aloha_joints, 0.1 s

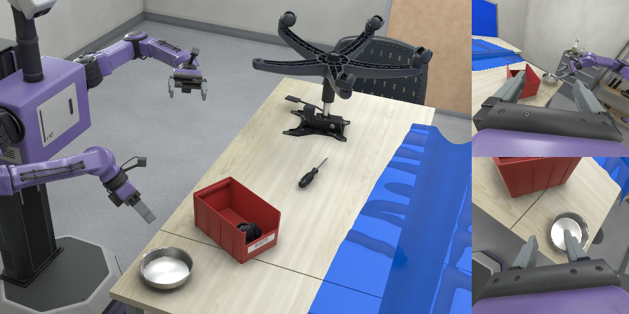R joints 108 64 75 116 55 69 -13, 574 -221 144, 58 16 -80, 67 -65 36, 52. L joints 106 88 83 121 -6 -36 127, 497 194 316, 46 -88 -7, -88 -47 11, 94. Torso joints 615. Camera 1271 -1351 1203, -30 78 -55, 92 38 4
[1.849, 1.541, 1.444, 2.115, -0.102, -0.632, 2.210, 1.00, 1.885, 1.116, 1.309, 2.017, 0.958, 1.197, -0.225, 0.55, 0.615]

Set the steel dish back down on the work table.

[1.849, 1.541, 1.444, 2.115, -0.104, -0.631, 2.212, 1.00, 1.889, 1.114, 1.310, 2.014, 0.963, 1.203, -0.230, 0.55, 0.615]
